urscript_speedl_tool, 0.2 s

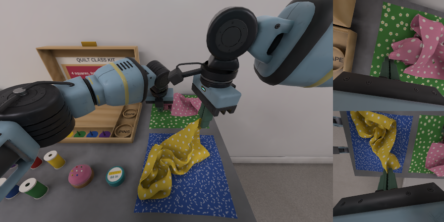R 101 244 245, -1 100 0, -26 0 96, 2. L -29 376 464, 0 95 30, 100 1 0, 2. Base. Head 0 40. Camera 1177, 0 64 77, 100 0 0

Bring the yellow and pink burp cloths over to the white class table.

speedl(in_tool([0.000, 0.000, 0.000, 0.00, 0.00, 0.00]), a=5) # right
rq_move(255) # right
speedl(in_tool([0.000, 0.000, 0.000, 0.00, 0.00, 0.00]), a=5) # left
rq_move(255) # left
set_base([0.000, 0.000, 0.00])
set_head([0.00, 0.00])
